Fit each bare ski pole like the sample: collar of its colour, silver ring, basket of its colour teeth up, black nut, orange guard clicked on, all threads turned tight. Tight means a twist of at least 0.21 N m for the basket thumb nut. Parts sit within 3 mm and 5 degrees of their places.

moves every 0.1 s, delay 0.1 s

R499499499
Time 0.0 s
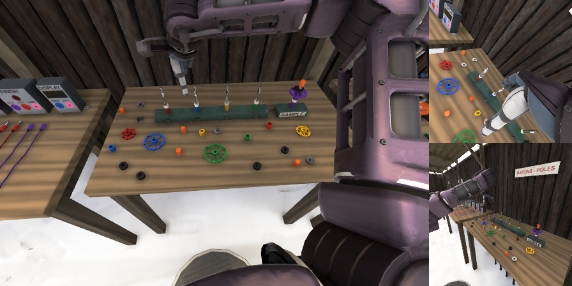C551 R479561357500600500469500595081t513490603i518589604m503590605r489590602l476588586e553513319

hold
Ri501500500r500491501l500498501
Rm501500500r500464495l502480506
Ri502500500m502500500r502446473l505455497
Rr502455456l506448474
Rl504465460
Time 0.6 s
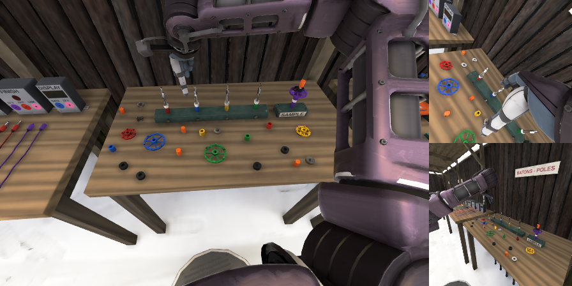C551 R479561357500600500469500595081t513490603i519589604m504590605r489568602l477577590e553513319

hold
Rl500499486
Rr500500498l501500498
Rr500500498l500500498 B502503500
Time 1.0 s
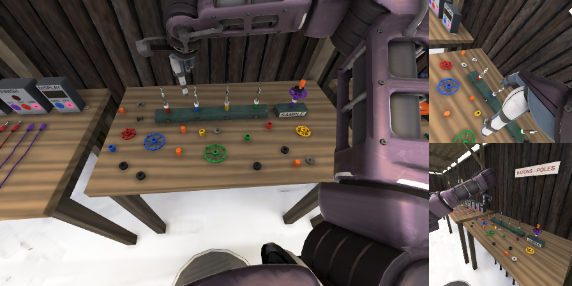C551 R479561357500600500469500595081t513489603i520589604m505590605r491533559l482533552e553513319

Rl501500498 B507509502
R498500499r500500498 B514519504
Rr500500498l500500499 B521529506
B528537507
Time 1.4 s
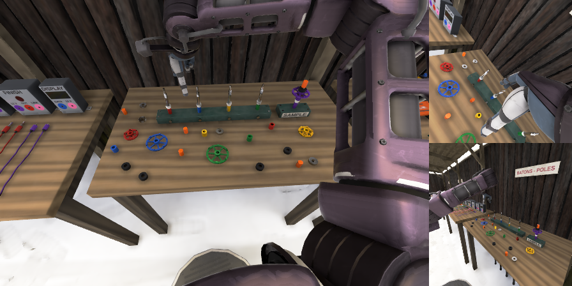C551 R478561357499600500469500595081t513489603i520589604m505590605r491533557l482532551e551513320

B533544508
B536549509
B538553509
B540554510
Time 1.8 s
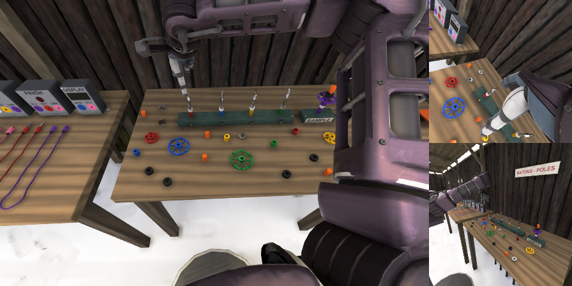C551 R479561357500600500469500595081t513489603i520589604m505590605r491533556l482532550e552513319

B540554510
B538551510
B535547509
B531543508
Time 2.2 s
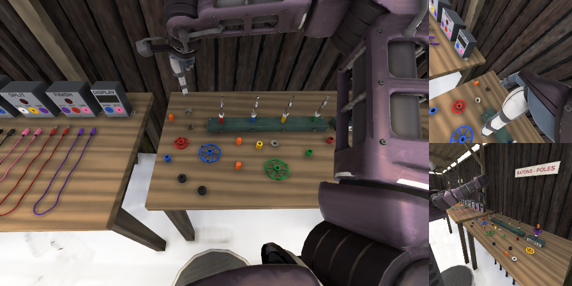C551 R479562357500600500469500595081t513489603i520589604m505590605r491533556l482532550e554513319

B526536506
B520527505
B514518503
B507509502
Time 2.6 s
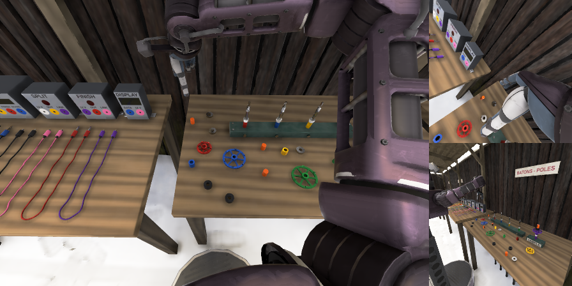C551 R480561357500600500469500595081t513489603i520589604m505590605r491533556l482532550e554513319

hold
hold
hold
hold
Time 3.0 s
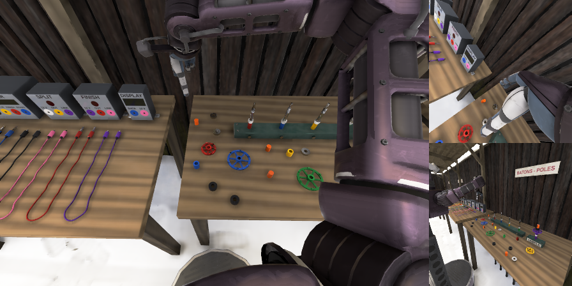C551 R479561357500600500469500595081t513489603i520589604m505590605r491533556l482532550e553513319

hold
hold
hold
hold
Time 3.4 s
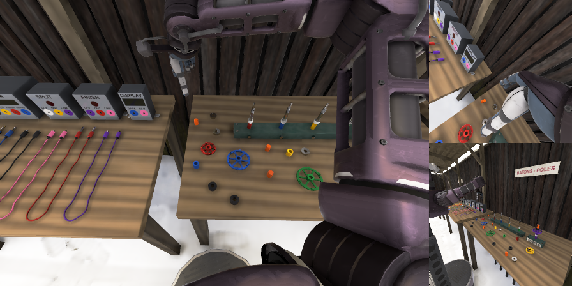C551 R479561357500600500469500595081t513489603i520589604m505590605r491533556l482532550e553513319

R511503498500504500500t500509501i500488501m500491500
R523508498500507500500t500512501i500485501m500488500e517497494
R536512497500509500500t500513501m500488500e527496490
R544514496500509500500t500512500i500489500m500488500e534502489
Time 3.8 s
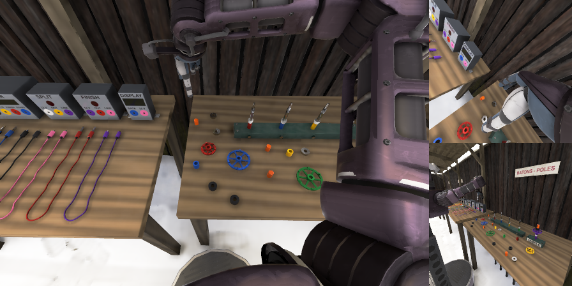C551 R482562357500600500472500596078t513494604i520583606m505585605r491533556l482532550e556512318

R550516496500509500500t500512500i500490500m500488500e539510488
R552517497500510499500t500506500i500495500m500489500
R552517497500510499500t500505500i500496500m500495500
R551517497500509499500t500501500i500499500m500499500
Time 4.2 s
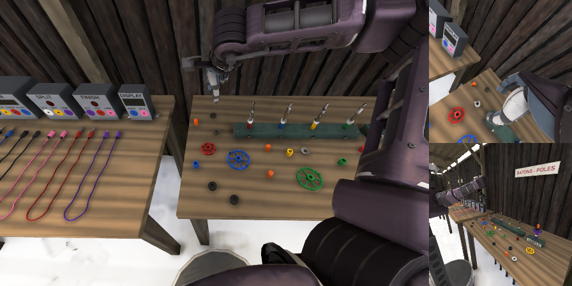C551 R504570356500600500487500599046t513510605i520567605m505568605r491533556l482532550e571515313

R552518497500509500500t501514498i500492499m500495498r500501498l500501499
R552518497500509500500t500503500i500499500m500498500r500501499l501500500
R553518497500509499500t501515498i499492499m500492499l500500499
R552517497500509499500t499496501i500503501m500501501r500500501l500500501
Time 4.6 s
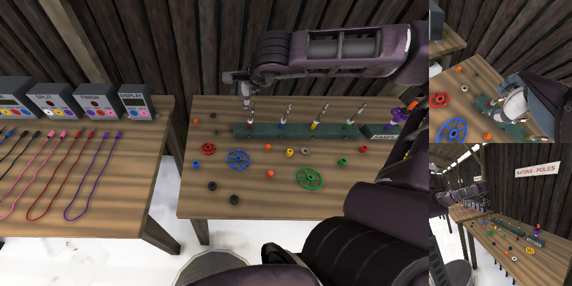C551 R525577355499600500500500600033t513518604i520562605m505564604r491534555l482533550e588525304

R552517497500510499500i500502500
R551517497500509500500
R551518497500509500500t500496500m500502500
R552518497500509499500
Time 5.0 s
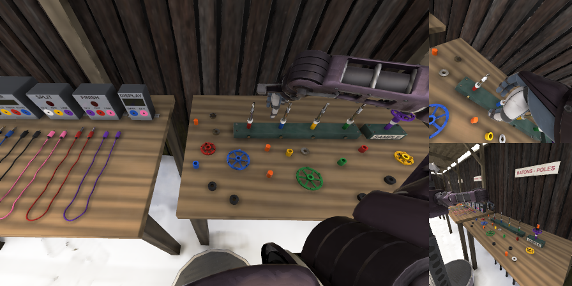C551 R547584354499600500513500599037t512515605i520564605m505564605r491534556l482533550e601538292

R552518498500510499500
R552518498500509499500
R552518498500509499500e512517469
R551517497500509499500e508512473
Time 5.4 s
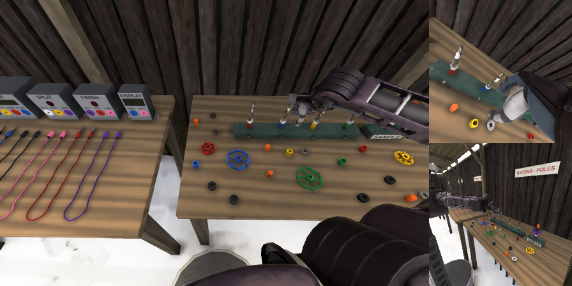C551 R569592353500600500526500597039t513513605i520565605m505565605r491534556l482533551e608550278

R551517497500510499500e506513475
R552518498500510500500e504513479
R551518499500509500500
R552519498500509499500
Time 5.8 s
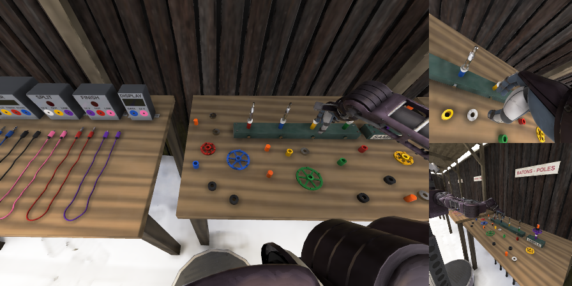C551 R591600351500600500539500592039t513513604i520565605m505565605r491534556l482533551e611555268

R552518498501509499500
R552519497501510500500e501504491
R551519498500509500500e500504496
R550519498500509499500e499504502
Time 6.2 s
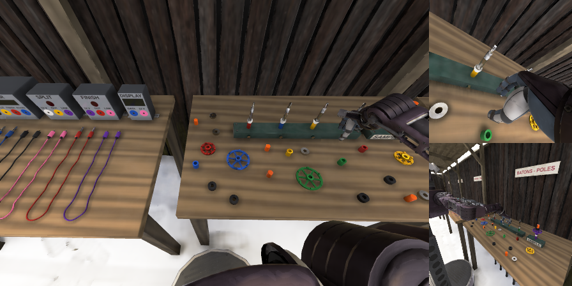C551 R613608350499600500550500586039t513513604i520565605m505565605r491534556l482533551e611557263

R548518498500509499500
R544516498501510499500
R537514499501510499500e499488514
R530512499500509499500e498485516
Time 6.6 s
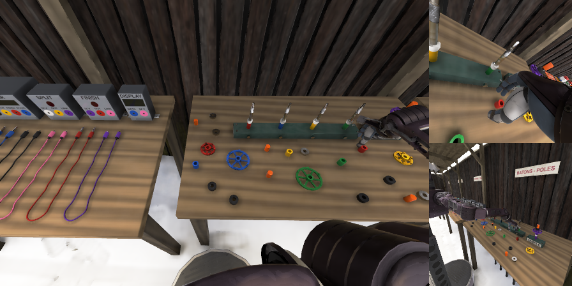C551 R634616349500600500561500579039t513513604i520565605m505565605r491534556l482533551e611558264

R521510500500509499500e497488516
R513508500500509500500e497492514
R506505500e498495510
R501501500500502500500
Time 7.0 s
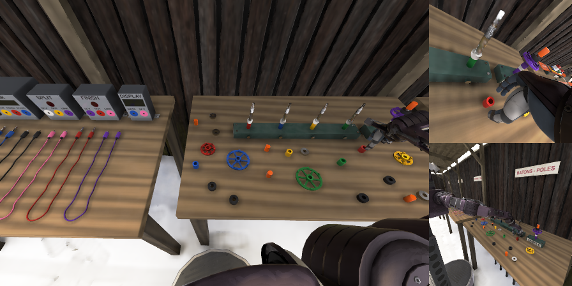C551 R643620349500600500570500571039t513513604i520565605m505565605r491534556l482533551e610553270

R499499500
hold
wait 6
R497499499
hold
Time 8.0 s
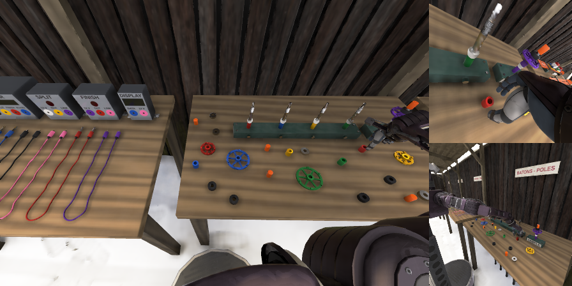C551 R645621349500600500572500569039t513513604i520565605m505565605r491534556l482533551e610552271

hold
hold
R500504502
R501510505
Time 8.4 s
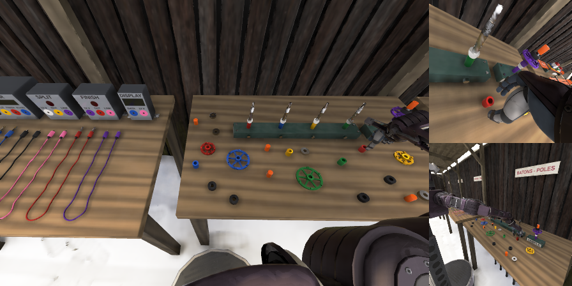C551 R644621348500600500572500569039t513513604i520565605m505565605r491534556l482533551e610552271

R500514504
R499515502
R499513500
R499510499
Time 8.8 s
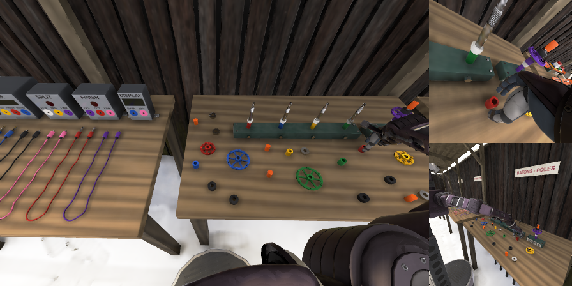C551 R645626350500600500572500569039t513513604i520565605m505565605r491534556l482533551e609551276

R498505499
hold
hold
hold
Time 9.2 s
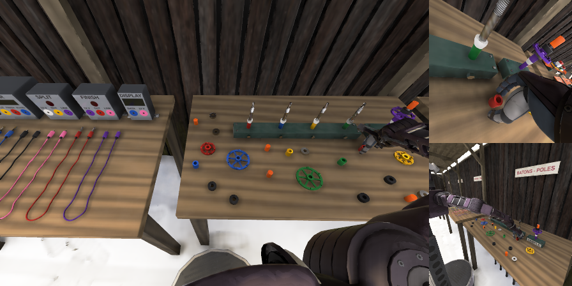C551 R645629350500600500572500569039t513513604i520565605m505565605r491534556l482533551e608551278

Rt500506500i500495500m500495500
hold
Rm500495500
Rt500505500i500495500m500495500
Rt500504500i500495500m500495500
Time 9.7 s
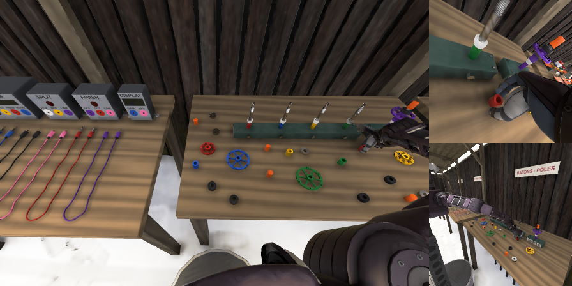C551 R645629350500600500572500569029t513518605i520560605m505561605r491534556l482533551e608551278

R499500500t500504500m500495500
Rt500504500i500495500m500495500
Rt500504500i500495500m500495500
Rt500504500i500495500m500495500
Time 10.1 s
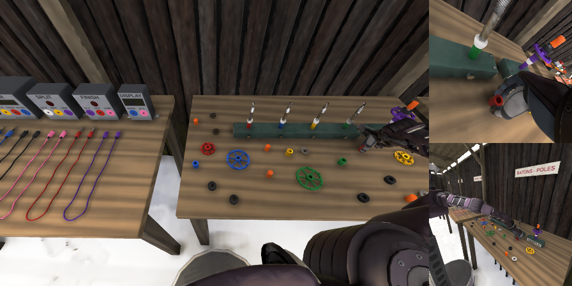C551 R645629350500600500572500569019t513523605i520554605m505554605r491534556l482533551e608551278

Rt500501500i500499500m500499500
R498499499t500507498i500498499m500498499r500500499l501500499
Rt501514495i499495498m500495497r500500497l501500498
Rt502518494i499493497m500493496
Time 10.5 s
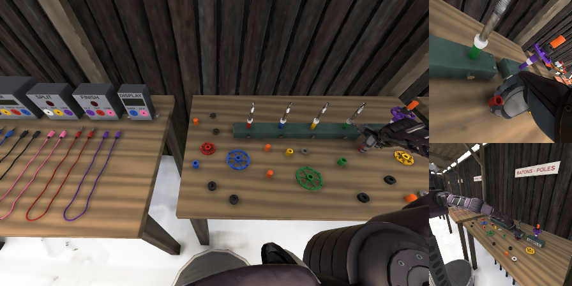C551 R645629350500600500572500569016t513524605i520553605m505553606r492534555l482533550e608551278

Ri499492498m500492497l501500498
Rt501515495r500500498l501500498
Ri499492498m499491497r500500498
Rr500500498l500500498
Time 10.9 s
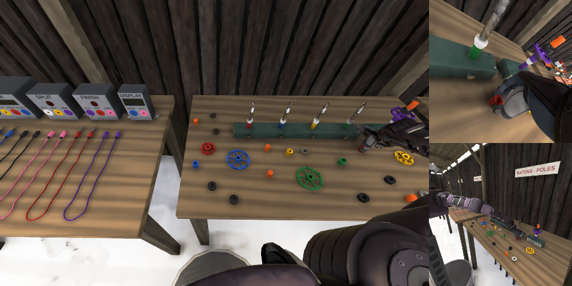C551 R645629350500600500572500569014t513526604i520552605m506553605r492534553l483533548e608551278

Rr500500498l500500498
hold
R497494499r500500498l500500498
R494486499e504497493
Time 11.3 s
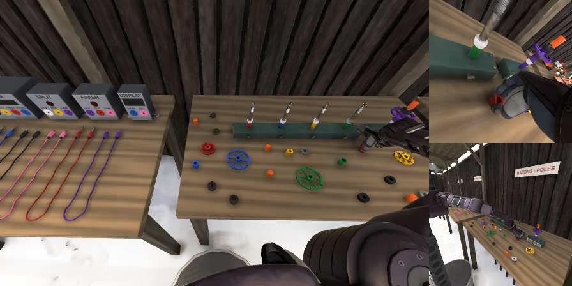C551 R645629350500600500572500569014t513526604i520552605m505553605r492534550l482533545e608551278

R486477500e506494486
R474471500r500501498l500501499
R463469500
R456471501
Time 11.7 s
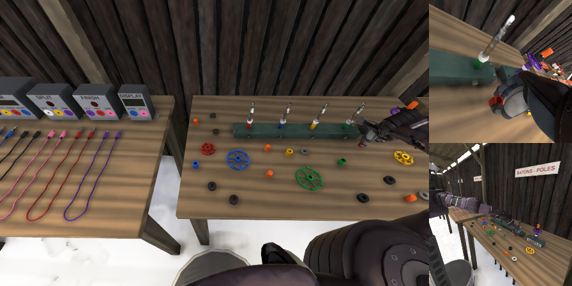C551 R638620350500600500572500569014t513526604i520552605m505553605r492534548l482534544e610550273

R451475502500498500500
R449478503500494500500
R447479505500489500500
R447481505499485500500
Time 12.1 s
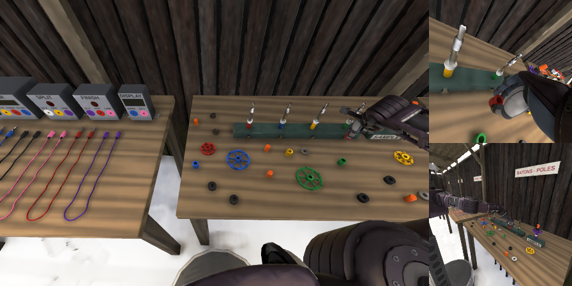C551 R618609351501600501569499573014t513526604i520552605m505553605r492535548l482534544e611549268

R447482506499483500500
R446482507500482501500
R447482508500482501500
R448483509500482500500
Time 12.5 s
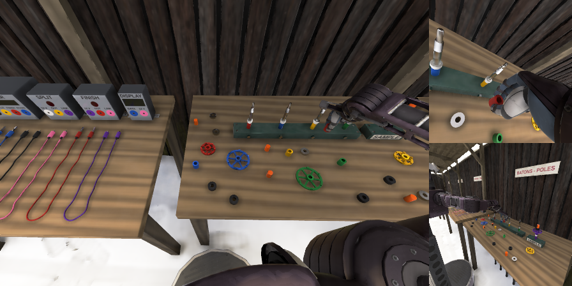C551 R599603354501600500552499585014t513526604i520552605m505553605r492535548l482534544e611548271

R447483511500482500500
R448483513500482501500
R449483514499482501500
R449483515500482500500
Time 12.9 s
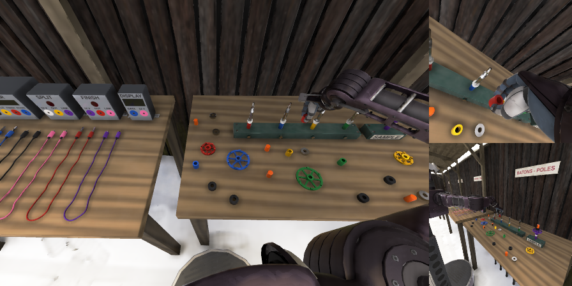C551 R575595359500600500525500597014t513526604i520552605m505553605r492535548l482534544e608547279

R448483516500482500500
R449483517500483500500
R452484518500483500500
R455486518500483501500e479489527
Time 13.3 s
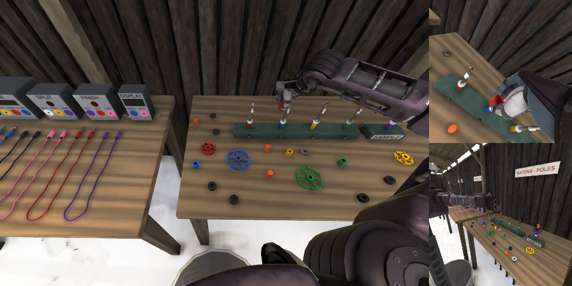C551 R555588367501600500500500600014t513526604i520552605m505553605r492535548l482534544e602546292

R460489516500482501500
R466492514501482500500
R474498510501482500500
R482502508501483500500
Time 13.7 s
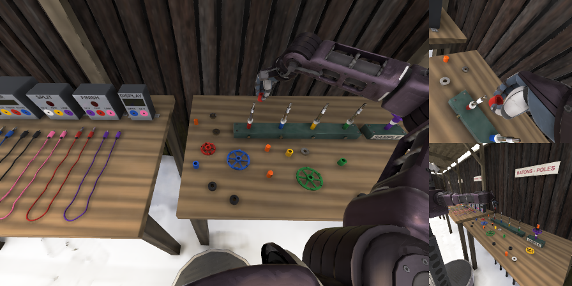C551 R539584374500600500475500597014t513526604i520552605m505553605r492535548l482534544e594542302

R490503504500486500500
R496502501
Ri498492497m500491496r500501499l500501499
R499499499501500501500
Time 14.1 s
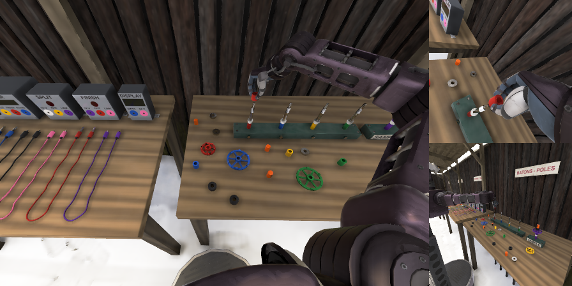C551 R536585375500600500460500592014t513526604i520552605m505553605r492535548l482534544e591542305

hold
hold
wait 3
R500500498
hold
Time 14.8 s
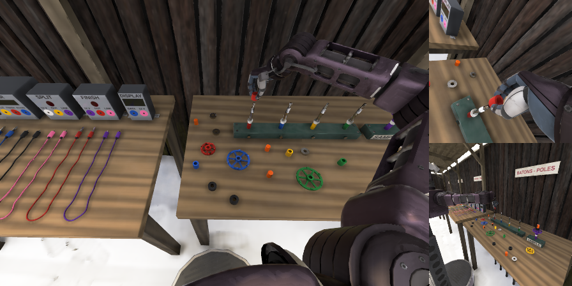C551 R536585376500600501460499592014t513525604i520552605m505552605r492535547l482535543e592543305

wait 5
R499500498
R499503498
R499505498
R500505498
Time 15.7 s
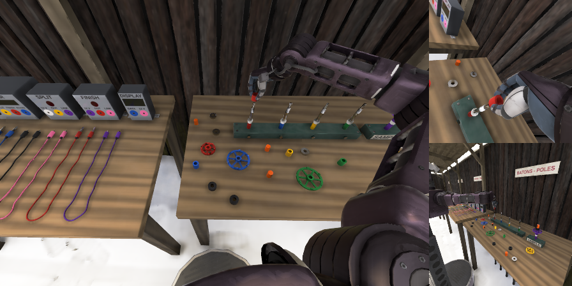C551 R536586375500600501460499592014t513525604i520552605m505552605r492535547l482535543e592543305

R500505497
R499506498
R499506499
R499506499
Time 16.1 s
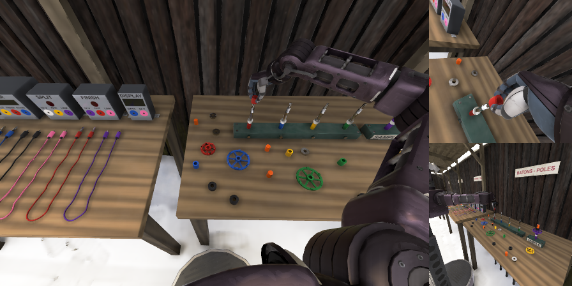C551 R536588375499600501460499592014t513525604i520552605m505552605r492535547l482535543e592544304

R499505499
R499505499
R499505499
R499506499
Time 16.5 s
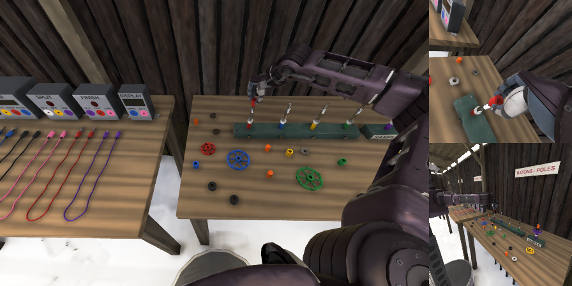C551 R536591375499600501460499592014t513525604i520552605m505552605r492535547l482535543e592544304

R499506499
R499505499
R499505499
R499505499
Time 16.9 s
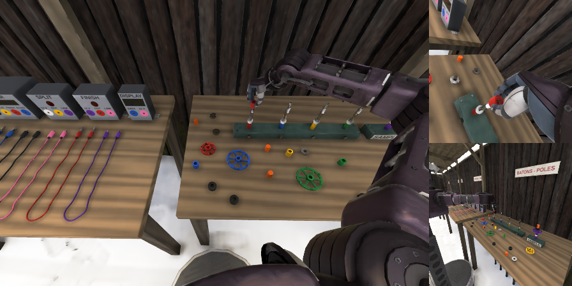C551 R536593375500600501460499592014t513525604i520552605m505552605r492535547l482535543e592545304

R499506499
R499506499
R499505499
R499505499
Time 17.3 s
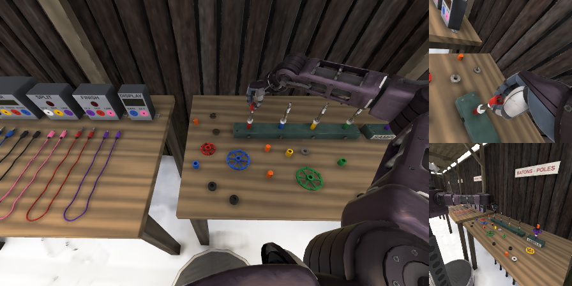C551 R536596375500600501460499592014t513525604i520551605m505552605r492535547l482535543e592546305

R499505498
R499505498
R499506499
R499506499
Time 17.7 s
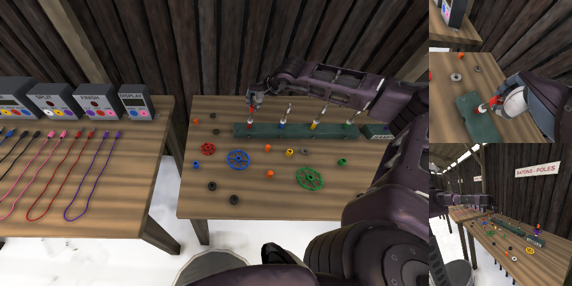C551 R536598375500600501460499592014t512525604i520551605m505552605r492535547l482535543e592547305

R499505499
R499505498
R499499499
hold
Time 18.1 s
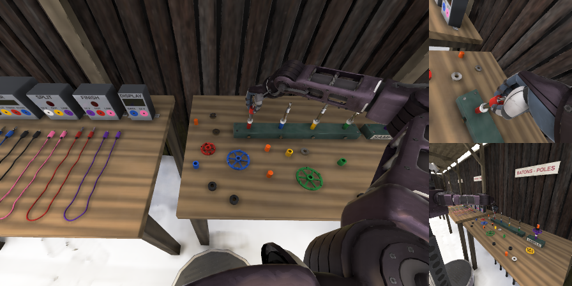C551 R536600375499600501460499592014t512525604i519551605m505552605r492535547l482535543e592547305

hold
hold
Rt503515496r499501500
hold
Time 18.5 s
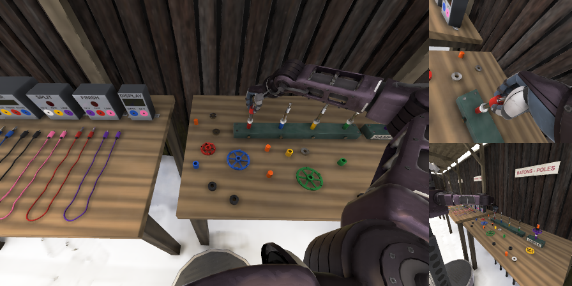C551 R536600375500600501460499592014t512525604i519551605m505552605r492535547l482535543e592547305

hold
hold
R500498499
R500499499
